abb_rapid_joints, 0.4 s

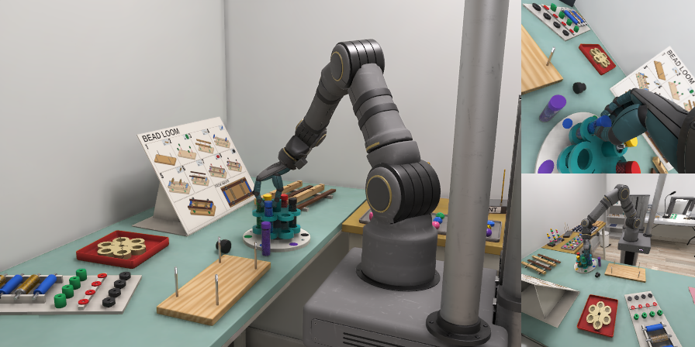R joints 37 27 -11 103 57 44 -98, 445 -262 117, 0 0 -100, 98 20 0, 16, tips 13 25 104, 18 54 105, 3 54 104. Torso joints 538. Base. Camera -102 894 501, 43 -87 -23, -90 -44 -1
MoveAbsJ [36.9,27.4,-11.1,102.8,57.3,43.7,-98.3], vmax, fine, tool0;
g_MoveTo 16.5;
Set_thumb [13.0,25.1,103.9];
Set_index [18.0,54.1,104.9];
Set_middle [2.9,54.3,104.4];
Set_torso [538.1];
Set_base [0.0,0.0,0.0];

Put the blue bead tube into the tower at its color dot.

MoveAbsJ [37.2,27.9,-10.8,103.0,57.9,43.2,-99.1], vmax, fine, tool0;
g_MoveTo 2.2;
Set_thumb [13.0,28.6,103.4];
Set_index [18.0,52.0,104.8];
Set_middle [2.9,53.2,104.9];
Set_base [0.1,0.0,0.0];
